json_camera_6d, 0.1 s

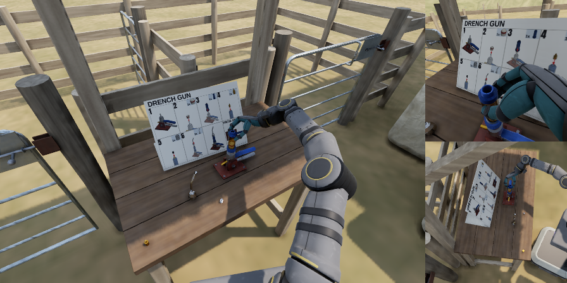R 78 -24 796, -62 77 15, -53 -55 65, 23, tips 12 19 104, 18 55 105, 4 55 105. Base. Camera 710, 0 -73 -68
{"arm": {"position": [0.078, -0.024, 0.796], "rotation": [-0.582, -0.323, -0.746, -0.525, -0.551, 0.649], "gripper": 0.023, "thumb": [0.012, 0.019, 0.104], "index": [0.018, 0.055, 0.105], "middle": [0.004, 0.055, 0.105]}, "base": [0.000, 0.000, 0.000]}

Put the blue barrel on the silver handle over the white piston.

{"arm": {"position": [0.077, -0.018, 0.802], "rotation": [-0.583, -0.323, -0.746, -0.525, -0.552, 0.649], "gripper": 0.008, "thumb": [0.013, 0.030, 0.101], "index": [0.017, 0.048, 0.103], "middle": [0.004, 0.052, 0.104]}, "base": [0.000, 0.000, 0.000]}
